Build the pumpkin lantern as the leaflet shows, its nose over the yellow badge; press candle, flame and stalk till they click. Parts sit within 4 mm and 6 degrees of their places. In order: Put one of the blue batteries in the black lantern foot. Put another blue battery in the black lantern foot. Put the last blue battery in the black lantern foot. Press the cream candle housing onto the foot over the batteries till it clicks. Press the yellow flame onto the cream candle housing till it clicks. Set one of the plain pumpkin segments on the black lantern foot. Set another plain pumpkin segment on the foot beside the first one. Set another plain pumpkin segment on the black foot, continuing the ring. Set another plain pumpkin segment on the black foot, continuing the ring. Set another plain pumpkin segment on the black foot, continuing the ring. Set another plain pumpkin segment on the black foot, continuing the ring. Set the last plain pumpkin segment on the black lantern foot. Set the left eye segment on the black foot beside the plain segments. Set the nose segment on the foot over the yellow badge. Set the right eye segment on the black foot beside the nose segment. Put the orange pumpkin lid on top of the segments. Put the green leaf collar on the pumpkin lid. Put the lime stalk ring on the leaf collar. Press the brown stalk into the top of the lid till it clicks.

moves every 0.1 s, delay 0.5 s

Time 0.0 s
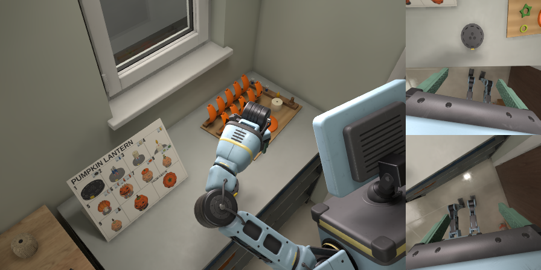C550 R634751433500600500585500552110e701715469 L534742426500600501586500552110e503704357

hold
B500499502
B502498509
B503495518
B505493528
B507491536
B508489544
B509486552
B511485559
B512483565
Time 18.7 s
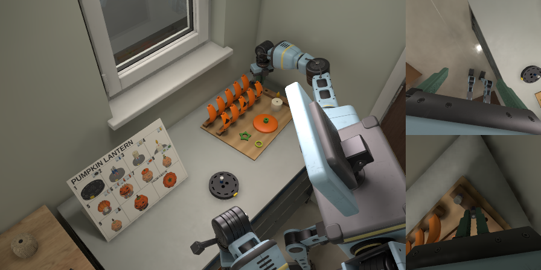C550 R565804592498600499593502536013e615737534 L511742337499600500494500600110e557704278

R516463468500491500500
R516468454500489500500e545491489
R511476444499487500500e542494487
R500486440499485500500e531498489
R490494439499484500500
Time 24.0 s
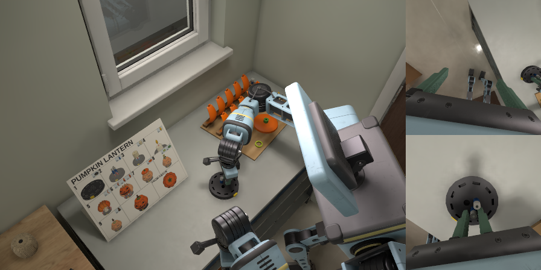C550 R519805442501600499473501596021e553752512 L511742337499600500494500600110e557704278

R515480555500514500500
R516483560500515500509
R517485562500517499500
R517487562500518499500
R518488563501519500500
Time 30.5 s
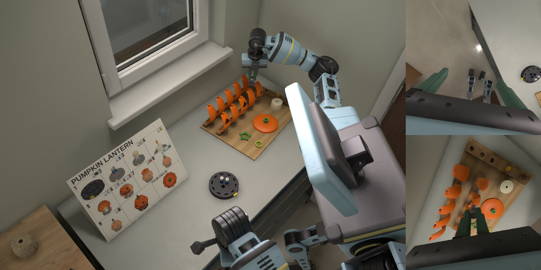C550 R548764552498600500600502500012e620734534 L511741337499600500494500600110e557704278

R480515435499504500500
R480514436499504500500
R480513436499504500500
R480511435499504500500e445510489
R480510436499504500500e443508483
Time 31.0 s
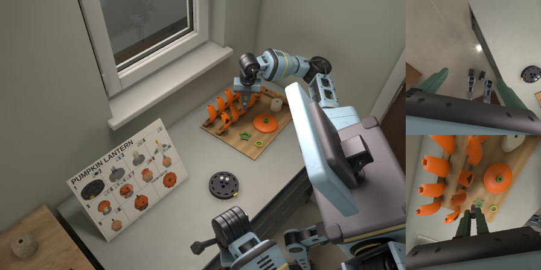C550 R538770517499600500600501492012e612735535 L511742337499600500494500600110e557704278

R480510436500504500500e442508478
R481511436500504500500e442510472
R481513438499503500500e445510466
R482515441499503500500e451510464
R485519449500503501500
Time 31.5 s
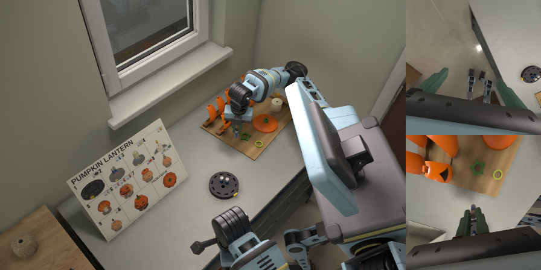C550 R528777483500600499599500484012e586739532 L511741337499600500494500600110e557704278

R488523459500502501500
R492525476
R497526491499501500500
R500521501
R501515504
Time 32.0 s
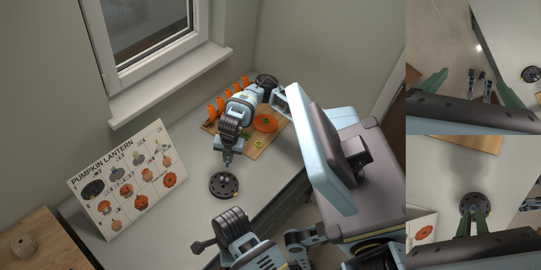C550 R518784449501600499598499478012e555744515 L511741337499600500494500600110e557704278

R501507503
hold
hold
R500504501
R500508501
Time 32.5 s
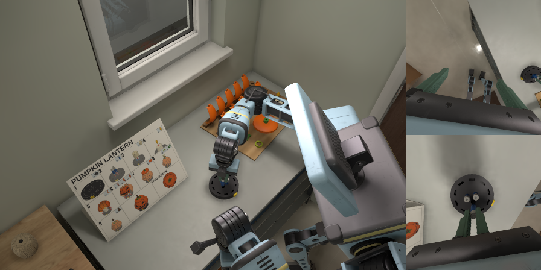C550 R514797438501600499597499475012e548751507 L511741337499600500494500600110e557704278

R500509501
R500508501
hold
hold
hold
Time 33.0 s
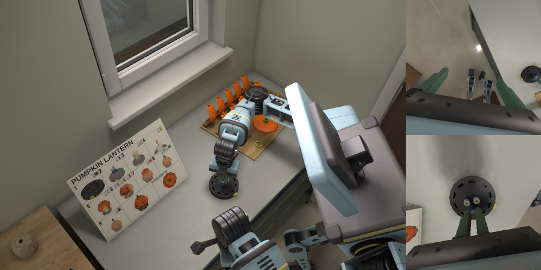C550 R515800438501600498597499475012e549752508 L511742337499600500494500600110e557704278

R500503500
R500500500
hold
R501501501
R501504501
R500506500
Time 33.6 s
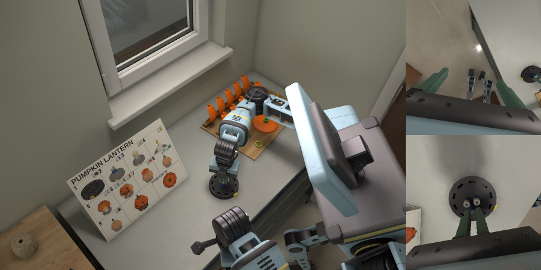C550 R515801438500600498597499475012e549753508 L511742337499600500494500600110e557704278

R499504500
R500501500
hold
hold
R500503500
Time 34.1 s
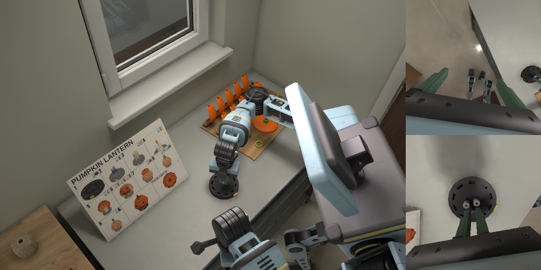C550 R515802439501600498597499475012e549753508 L511741337499600500494500600110e557704278

R500506500
R500506500
R500505500500500500510
R500503500500500500509
hold
hold
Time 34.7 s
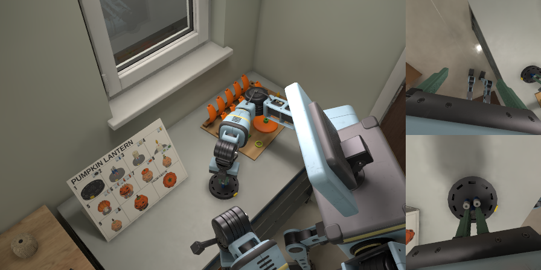C550 R515803439501600498597499475012e549754508 L511741337499600500494500600110e557704278

R500499500
R500493500
R501485500
R503479504
R505477511e506485509
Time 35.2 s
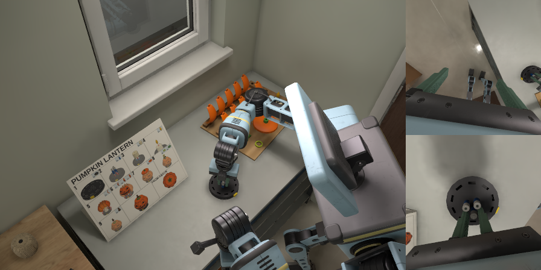C550 R515805439501600498597499475021e550755508 L511742337499600500494500600110e557704278

R513478525
R521481540
R526486551500499500500
R529491556500498500540
R530496558500499500540
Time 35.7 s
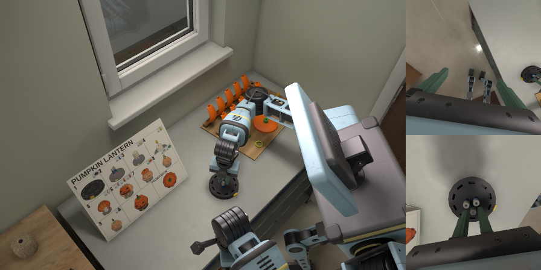C550 R515799439500600498597499475021e550752509 L511742337499600500494500600110e557704278

R529500558500499500540
R529503559501498499538
R528504559
R530503558500499500500
R532502557500498500500e566484500
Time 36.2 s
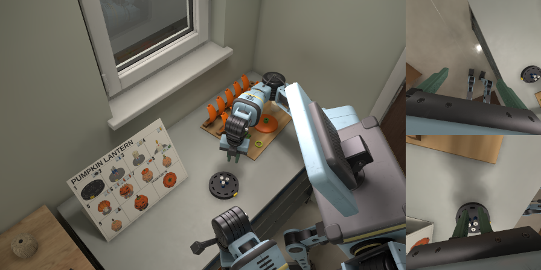C550 R527791461500600498597500477025e570745525 L511742337499600500494500600110e557704278

R533500557
R534498556500498500500
R536496555
R536494554501498499500e546490485
R536494554e539494485
